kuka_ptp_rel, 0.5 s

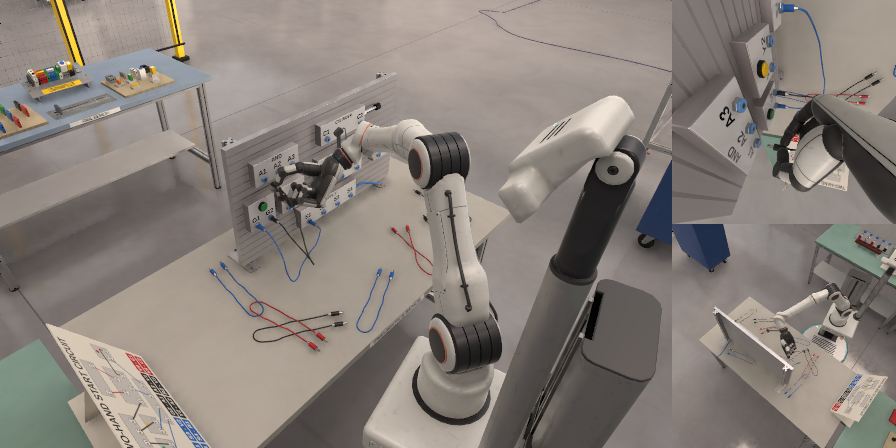R joints 42 29 89 32 92 47, 689 -210 329, 71 70 6, -6 14 -99, 0, tips 24 51 155, 27 77 157, 9 64 89, -15 61 80, -31 59 72. Torso joints 531. Base. Camera -31 654 1093, 40 -67 -63, -85 -52 1

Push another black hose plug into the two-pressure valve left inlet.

PTP_REL {A1 -0.11, A2 0.62, A3 -0.88, A4 -0.04, A5 0.07, A6 0.26}
GRIP(0.4)
SET_thumb({thumb_x -0.2, thumb_y -5.7, thumb_z 2.1})
SET_index({index_x -0.9, index_y 5.1, index_z 3.1})
